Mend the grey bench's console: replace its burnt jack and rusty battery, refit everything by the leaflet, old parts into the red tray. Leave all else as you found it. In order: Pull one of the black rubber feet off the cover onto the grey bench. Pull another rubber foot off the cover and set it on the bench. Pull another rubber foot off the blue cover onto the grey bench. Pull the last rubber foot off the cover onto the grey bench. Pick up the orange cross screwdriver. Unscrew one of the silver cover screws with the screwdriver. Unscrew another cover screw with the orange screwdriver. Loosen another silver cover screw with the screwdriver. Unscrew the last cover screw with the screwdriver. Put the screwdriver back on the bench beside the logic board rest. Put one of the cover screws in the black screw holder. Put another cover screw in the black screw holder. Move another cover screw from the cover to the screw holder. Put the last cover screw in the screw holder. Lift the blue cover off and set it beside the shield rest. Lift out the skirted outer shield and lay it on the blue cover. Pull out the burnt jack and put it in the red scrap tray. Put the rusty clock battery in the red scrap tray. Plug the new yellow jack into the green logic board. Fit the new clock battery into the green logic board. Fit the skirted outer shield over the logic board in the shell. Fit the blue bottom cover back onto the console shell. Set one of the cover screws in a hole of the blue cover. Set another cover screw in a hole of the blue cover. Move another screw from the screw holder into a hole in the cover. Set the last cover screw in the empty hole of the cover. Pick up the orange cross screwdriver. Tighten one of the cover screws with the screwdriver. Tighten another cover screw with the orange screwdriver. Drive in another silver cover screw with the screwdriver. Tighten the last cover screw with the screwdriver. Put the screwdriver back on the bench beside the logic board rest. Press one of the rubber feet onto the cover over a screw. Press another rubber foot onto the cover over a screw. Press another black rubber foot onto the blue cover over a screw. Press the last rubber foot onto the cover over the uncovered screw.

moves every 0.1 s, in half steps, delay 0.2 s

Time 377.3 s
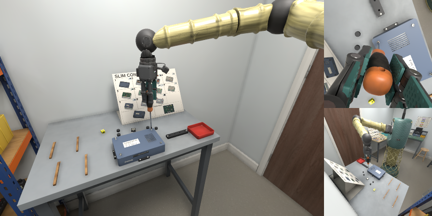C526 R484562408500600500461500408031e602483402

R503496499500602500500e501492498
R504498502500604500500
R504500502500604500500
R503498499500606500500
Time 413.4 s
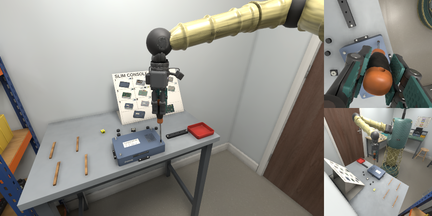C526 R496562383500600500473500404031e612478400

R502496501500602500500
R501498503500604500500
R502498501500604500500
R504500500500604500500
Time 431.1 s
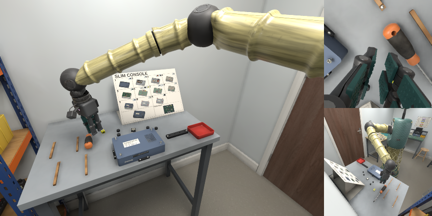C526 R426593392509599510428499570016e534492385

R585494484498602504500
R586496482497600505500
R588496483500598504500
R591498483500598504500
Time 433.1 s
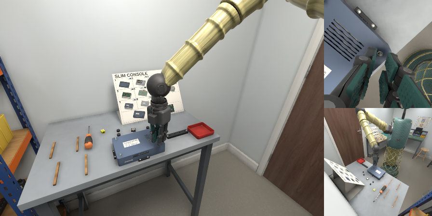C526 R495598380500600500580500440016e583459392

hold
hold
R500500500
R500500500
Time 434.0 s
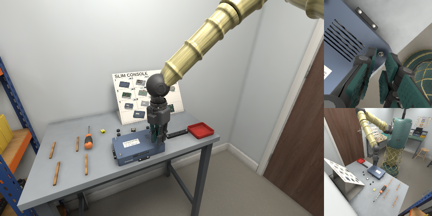C526 R495598380500600500580500440016e583460392

R497520494
R497512496
hold
R501500498
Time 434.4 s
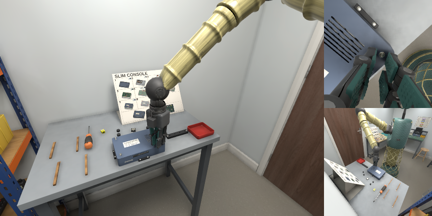C526 R494601379500600500580500440016e580461392

R500500500500500500491
hold
hold
R498498499500500500497
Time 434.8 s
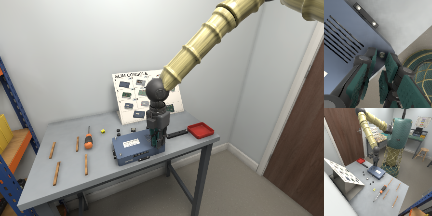C526 R494602379500600500580500440008e580461392

hold
hold
hold
R500494500
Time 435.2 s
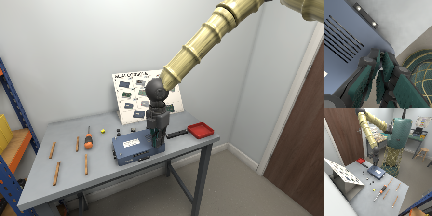C526 R494602379500600500580500440007e580461392

R499488497
R497490496
R497496494
R495500493
R495500493
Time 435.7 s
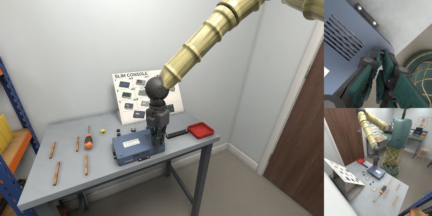C526 R494600379500600500580500440007e580460392

hold
hold
hold
hold
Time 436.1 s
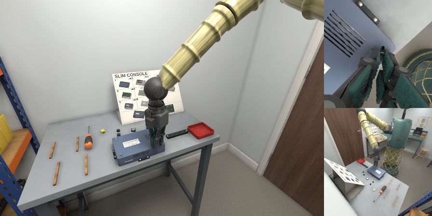C526 R493600378500600500580500440007e579460392

hold
R501498498
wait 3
R501484503500506500500
R509470509500512500500
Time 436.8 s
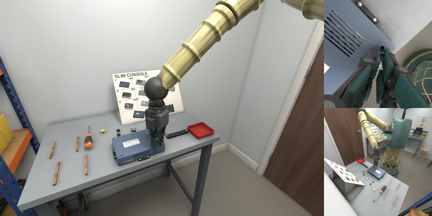C526 R493600378500600500580500440007e579460392

R528468528500518500500
R545476551500524500500
R561488573500528500500
R572498586500526500500
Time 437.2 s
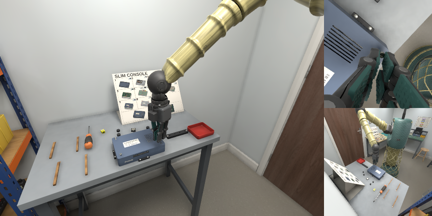C526 R499594384500600500571500430007e589457392

R577508589500526500500
R577518586500526500500
R568530577501524498500
R557540564501524498500
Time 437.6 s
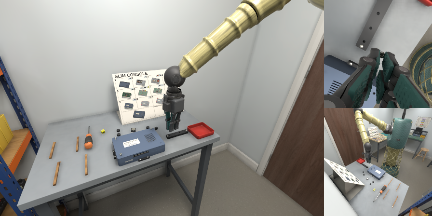C526 R515596403499600499556500417007e606461394

R539548546503524499500
R524546527503520499500
R510528512
R502508501500504500500
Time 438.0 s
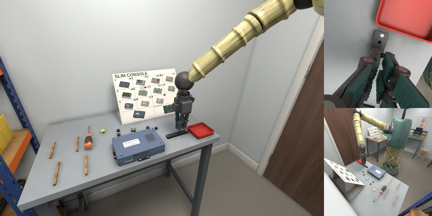C526 R524605414500600500541500409007e611466396

hold
hold
hold
R498500499
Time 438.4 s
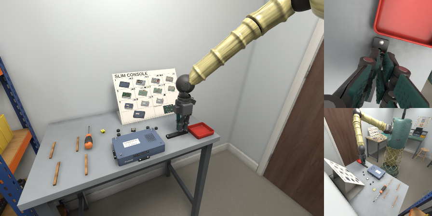C526 R524606414500600500540500408007e611467396

hold
R496500498
hold
hold
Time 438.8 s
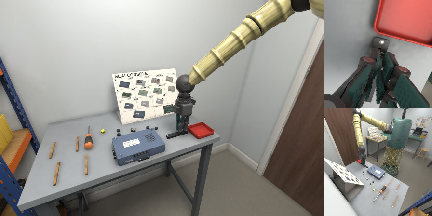C526 R524607414500600500540500408007e610467396

hold
R503500504500496500500
R503502506500494500500
R503504504
R500506500
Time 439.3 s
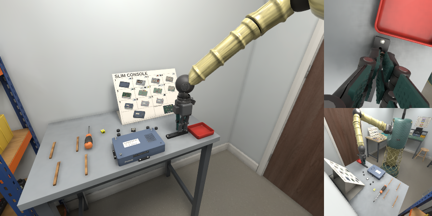C526 R524607414500600500542500409007e610468396

R500508500
R498506499
hold
R501500498
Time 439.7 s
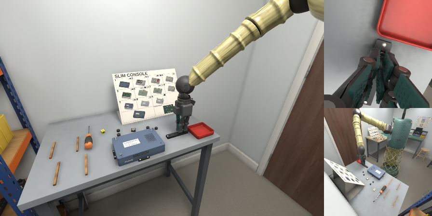C526 R524608415500600500542500409007e610469397

R501500498
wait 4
R501498498
hold
hold
R500502500
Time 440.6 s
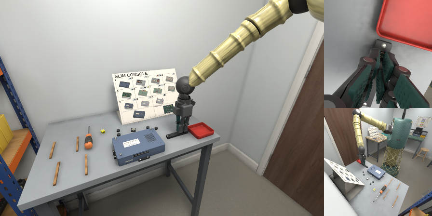C526 R525609415500600500542500409007e610468397

R500504500501500498509
R500504500
hold
hold
R499494497
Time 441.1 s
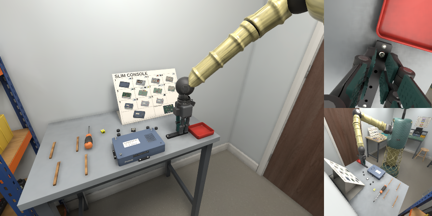C526 R525610415501600500542500409016e609469397

R499476497
R496454498e529486493
R488432496500494500500e529478488
R474424493500488500500
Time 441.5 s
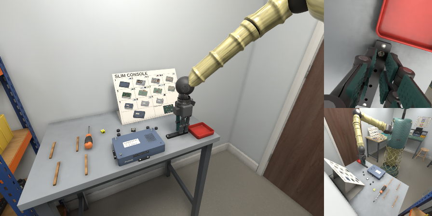C526 R524606415500600500542500409016e612467396

R435440486500482500500
R400464479500480500500
R384486475500480500500
R383498474500482500500
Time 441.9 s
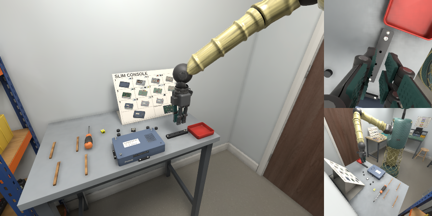C526 R515593413500600500551500414016e606462394

R393506475500482500500
R407514480500482500500
R429524485499486502500
R451532490501490503500
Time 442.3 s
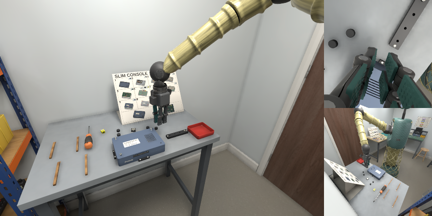C526 R491592407501600500562500422016e584464394

R476522494
hold
hold
R501498498500500500500
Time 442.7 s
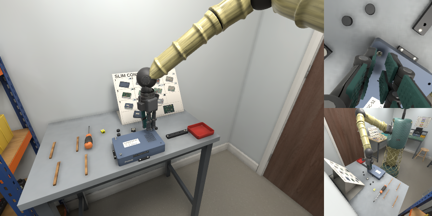C526 R482598406500600500567500426016e577467394

R502500501
hold
hold
hold
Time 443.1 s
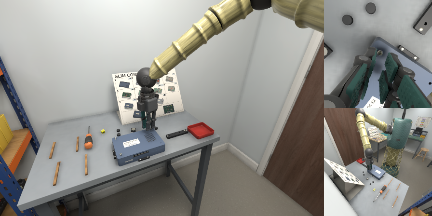C526 R482598406500600500567500426016e577467394

R496510495
R492520494
R493520496
R498512499
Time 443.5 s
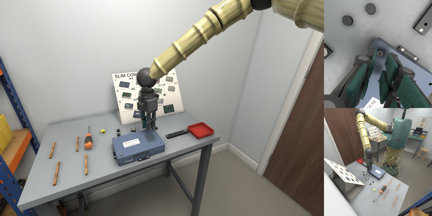C526 R482599405500600500567500426016e575468394

R501506498
hold
hold
R500498500500500500491
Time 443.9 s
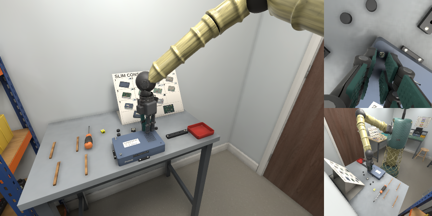C526 R482601405500600500567500426016e574469394

hold
hold
R499500497500500500497
hold
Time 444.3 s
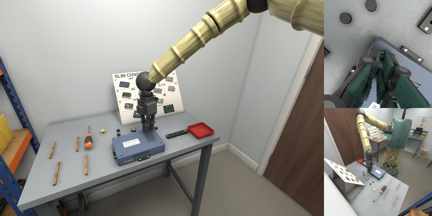C526 R482601405500600500567500426008e574469394

hold
R498498499
R498494499
R498488499
R497486496
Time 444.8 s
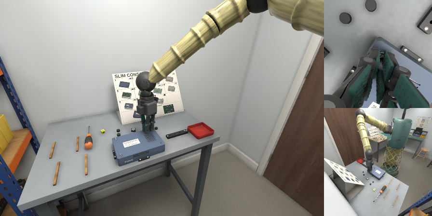C526 R482601405500600500567500426008e574469394

R494488494
R493494492
R495500493
hold
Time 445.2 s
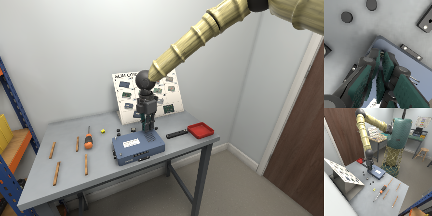C526 R481599405500600500567500426008e574468394

hold
hold
hold
R504484500500504500500
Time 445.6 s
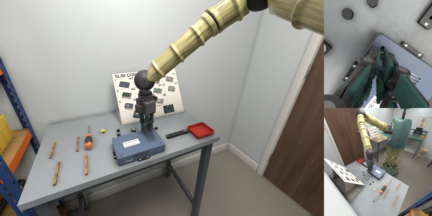C526 R480600404500600500567500426008e574468394

R514468503500508500500
R542466506500514500500
R573476512500518500500
R602494518500520500500
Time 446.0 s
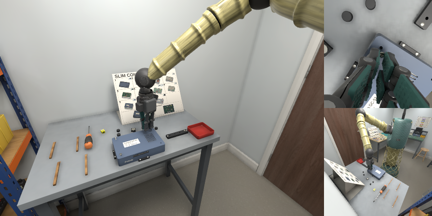C526 R483595405500600500564500423008e579464393

R613510522500518500500
R603530519500518500500
R587542515501518498500
R561550510499516497500
